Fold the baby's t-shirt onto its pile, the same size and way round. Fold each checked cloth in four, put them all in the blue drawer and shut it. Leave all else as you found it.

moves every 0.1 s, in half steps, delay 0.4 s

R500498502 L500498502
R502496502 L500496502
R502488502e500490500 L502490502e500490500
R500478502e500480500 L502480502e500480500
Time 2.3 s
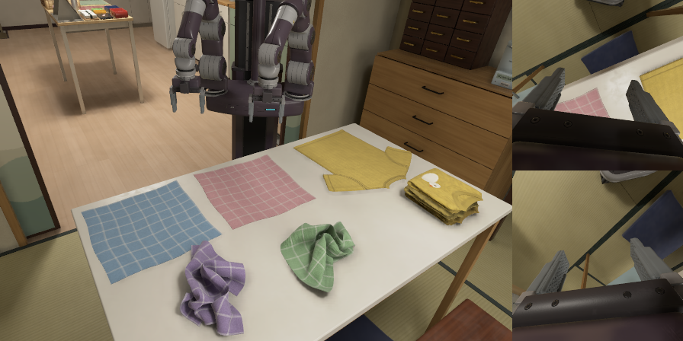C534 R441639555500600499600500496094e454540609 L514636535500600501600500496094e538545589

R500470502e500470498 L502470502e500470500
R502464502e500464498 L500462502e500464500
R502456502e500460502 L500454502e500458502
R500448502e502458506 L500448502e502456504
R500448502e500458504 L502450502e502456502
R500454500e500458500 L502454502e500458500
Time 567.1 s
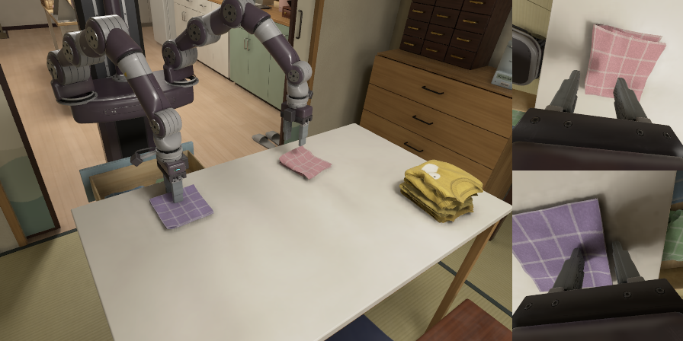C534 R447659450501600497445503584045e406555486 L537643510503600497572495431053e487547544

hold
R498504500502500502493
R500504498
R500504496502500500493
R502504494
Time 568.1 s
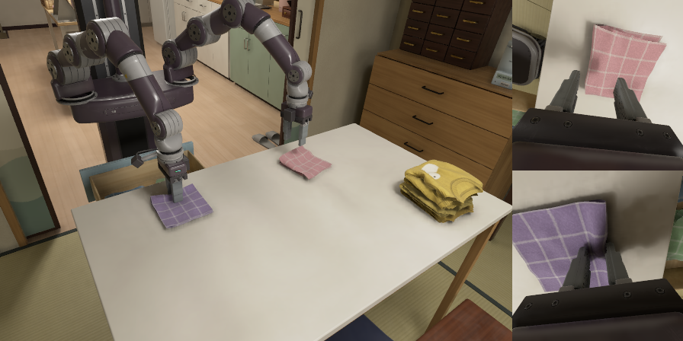C534 R448659449502600497445504584025e406557485 L537642510503600497572495431053e487547544

R498504498500500500495
R500504496500500500490
R500504496
R500504496500500500494
R500504496
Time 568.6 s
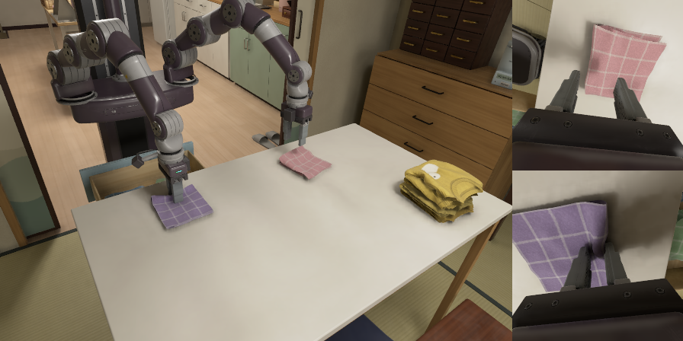C534 R448659448502600497445504584021e406557485 L537642510503600497572495431053e487547544

R500504496502500500496
R500504496
R500504496500498500496
hold
R498504498
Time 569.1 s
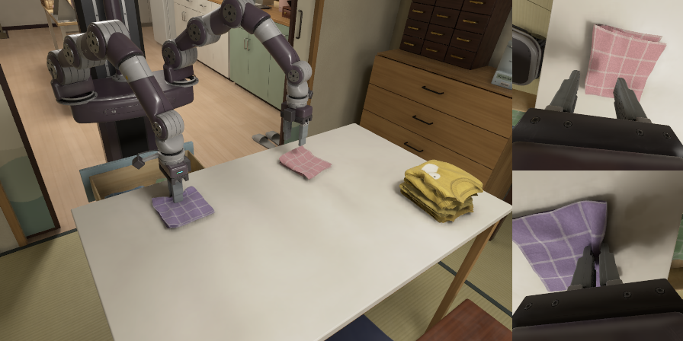C534 R449659447502600497445504584012e407558484 L537642510503600497572495431053e487547544

hold
hold
hold
hold
hold
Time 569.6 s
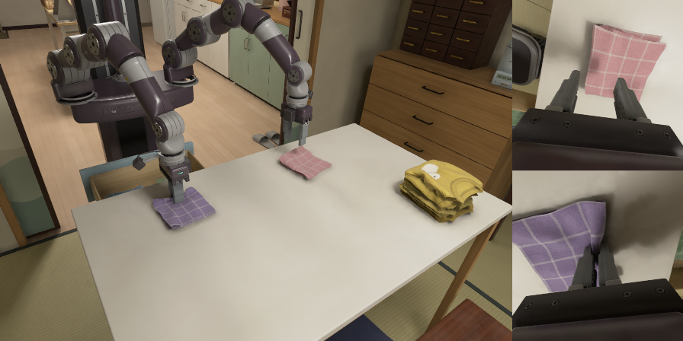C534 R449659446502600497445504583011e407559484 L537642510503600497572495431053e487547544

hold
R496504504
R492504508
R488504514
R484502520
R480502526502502502500
R476502530
R474502534500500502490
R472502538
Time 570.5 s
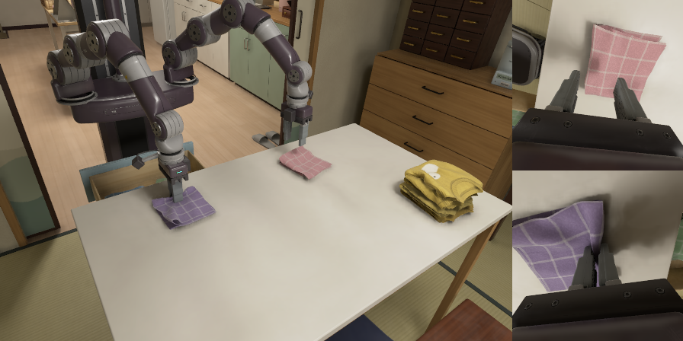C534 R448659448502600496445504583011e406557485 L537643510503600497572495431053e487547544

R470502540
R470502540
R470502540
R470502538
R472500536502502502500
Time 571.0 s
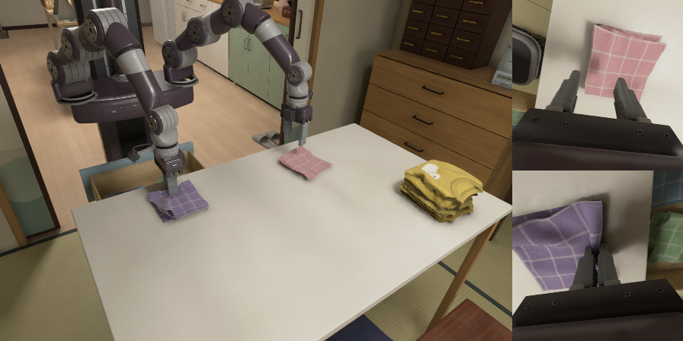C534 R443659456502600496445504584010e405551488 L537643510503600497572495431053e487547544

R476500532
R480500526502500500500
R482500522
R486500516
R492502512500500500510
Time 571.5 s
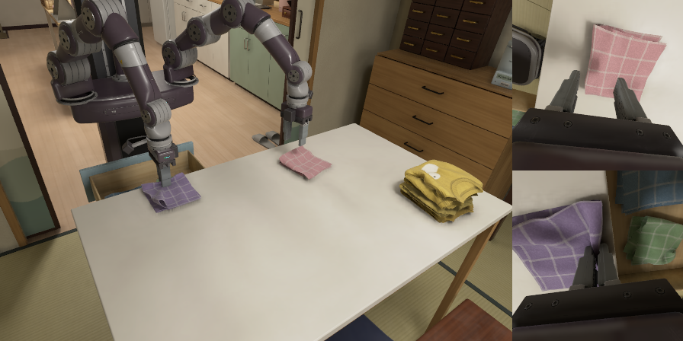C534 R436659466501600496446504584009e403545492 L537643510503600497572495431053e487547544

R494502506498500500503
R496500504498500498500
R494502504494500496505
R492502504490500494511
R492502506486500492500
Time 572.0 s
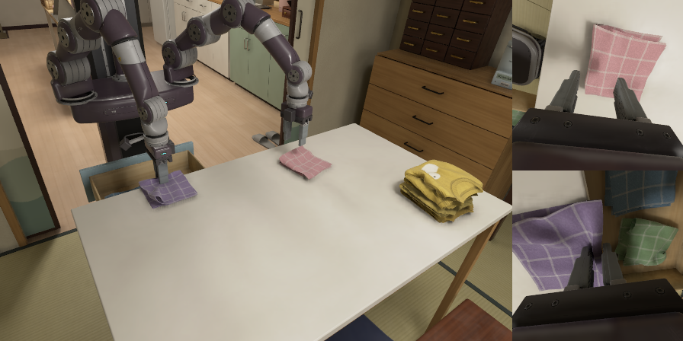C534 R433659470502600496446504584015e402543494 L537642510503600497572495431053e487547544

R494504504482500490505
R494504502480500488500
R496502504480500486504
R496504506480500486500
R494504504480500486500
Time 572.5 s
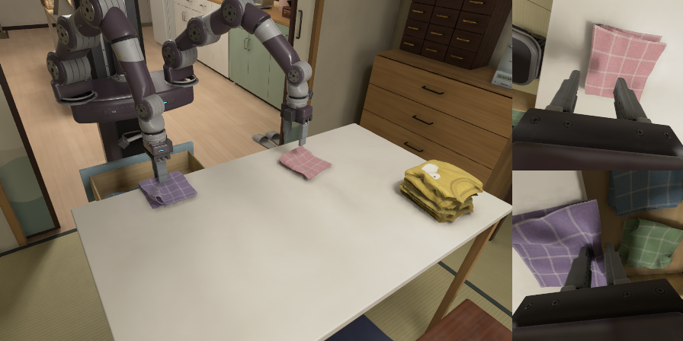C534 R432659471507599487446515583029e401541497 L537643510503600497572495431053e487547544

R492506504480500486503
R494508504476500484500e437550551 Le500500500
R494508502474500484500e439554549 Le500500498
R492508502474502484500e458544536 Le500500498
R492508500476502484504e488526520
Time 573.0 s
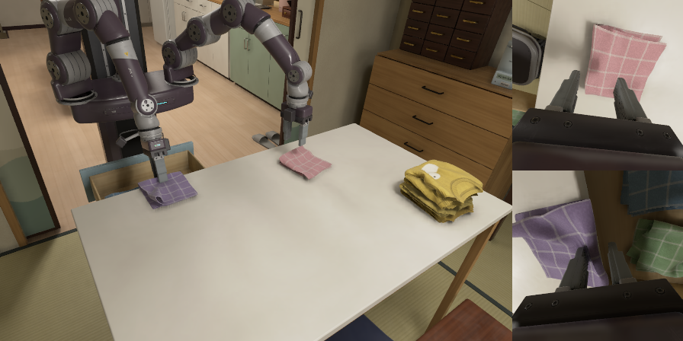C534 R432660472520593469450537578036e393545506 L537642510503600497572496431053e487548544

R496506502478500484500e504518508
R500506502480498486500
R500504500482498488500
R498502500484500488500
R498502500486500490500
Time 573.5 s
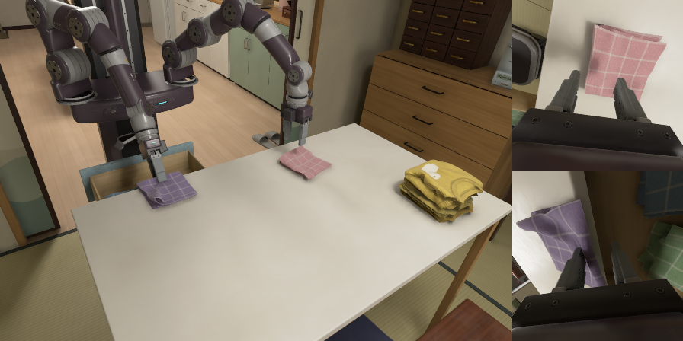C534 R432662472532579448457561567040e381556517 L537642510503600497572495431053e487547544

R498502500490500494500
R498500500494500496500e514504498 Le500502500
Re512500496
hold
hold
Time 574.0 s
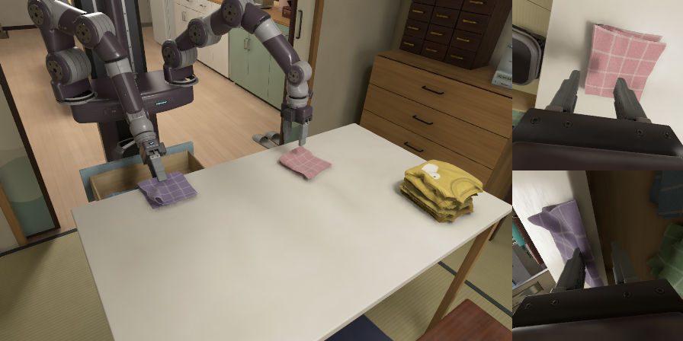C534 R432663472541566437464575556040e384560519 L537643510503600497572495431053e487547544

hold
R498498500500500500494
R500496498500500500488e504498496
R500494496e510492494 Le502502498
R498498498502500500493e510496494 L498498500
R498496498e508494494 Le500502500
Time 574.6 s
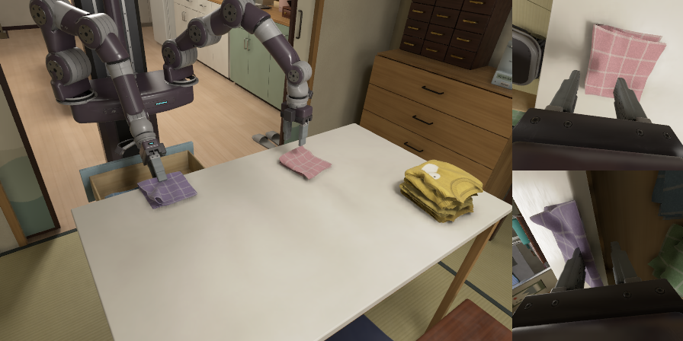C534 R432663472541565436465576554040e386561518 L537643510503600497572495431053e487547544

R498498498500500502493e508496494
R500496496e508494494
R498498498502500502493e508494494 Le502500498
R498496498502500500500e502496496
R498496498502500500495e502496496 Le500504500
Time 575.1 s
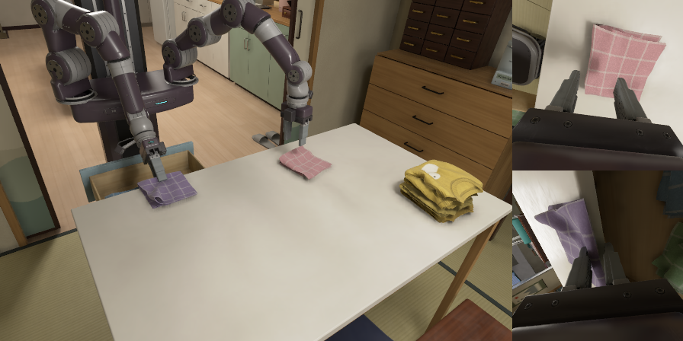C534 R433661471542564435466577554017e387559517 L537643510503600497572495431053e487547544

R500494496e502496496
R502494494
hold
hold
R502496494498502498497
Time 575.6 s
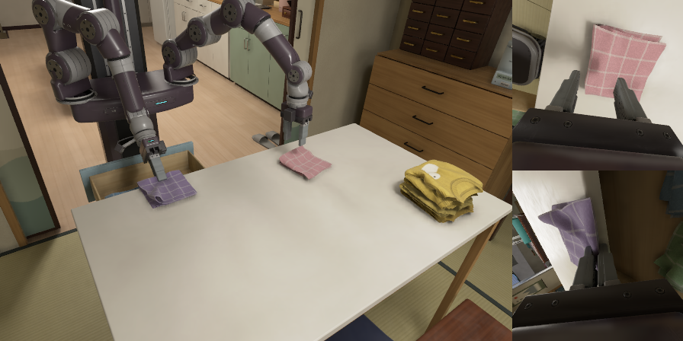C534 R433660470542565436465576554009e388557516 L537642510503600497572495431053e487547544

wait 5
R500492496
R498488498
R498486500
R494486506
R496482504502500500500
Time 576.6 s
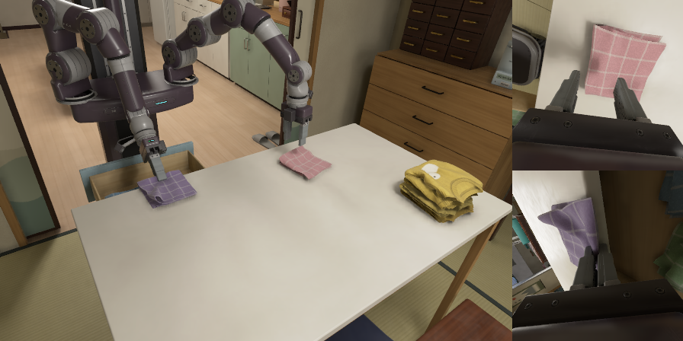C534 R433660470541565436464576555009e388557516 L537642510503600497572495431053e487547544

R500480500504500502500
R500478498508500506500
R500474496510500508500
R500472494514500510500
R502470494516500510500
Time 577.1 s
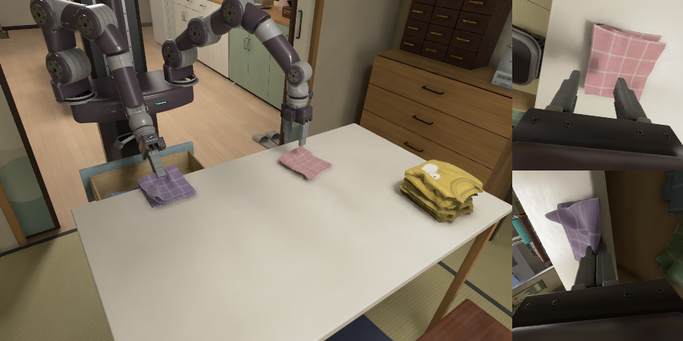C534 R433656471541565436465576555007e387554517 L537642510503600497572495431053e487547544

R502468496518502512500
R500468496520502514500
R500468496520500514500
R500466496520500512500
R498468500518500512500
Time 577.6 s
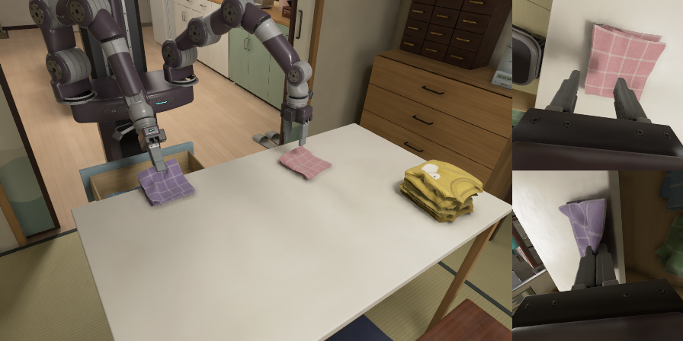C534 R434649470536575444459567563007e384545516 L537642510503600497572495431053e487547544

R498470500518500512500
R496472502516500512500
R494474502514500510500
R494470502514502510490
R494466502518502512500
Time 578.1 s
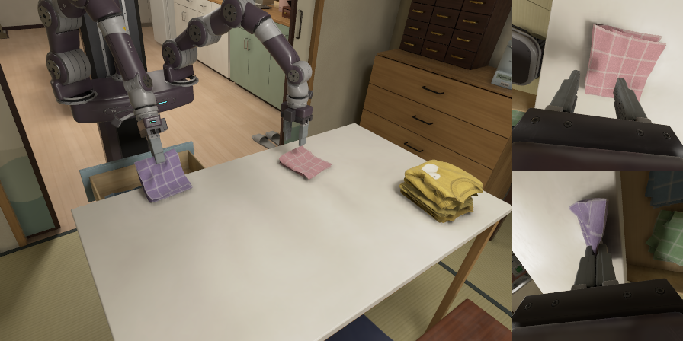C534 R434640469525589461452546575006e389528509 L537642510503600497572495431053e487547544

R494466506522500512500
R494468508522500510500
R492470504518500510500
R490472502516500510500
R490478502514502510500
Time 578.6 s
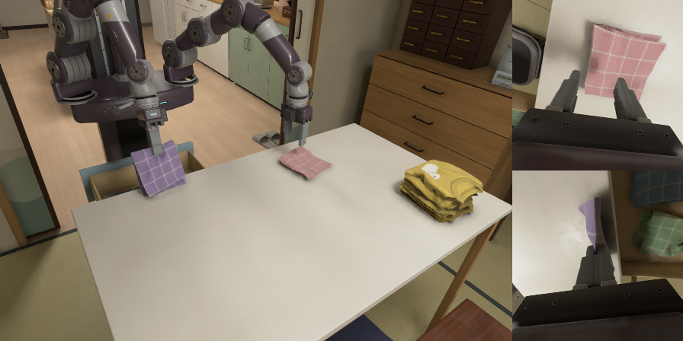C534 R433632469514596475449529581004e387523508 L537642510503600497572495431053e487547544

R490486502512502508500
R488492500510500504500
R482496500508500504500
R474502500
R468504502504500502500
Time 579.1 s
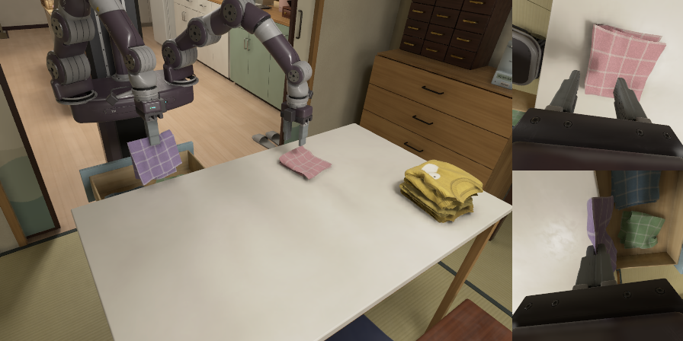C534 R431626470506599489448513584004e385523507 L537642510503600497572495431053e487547544

R462504502504500504500
R456506502504500504500
R452508504504500502500
R454508504504500502500
R454508504
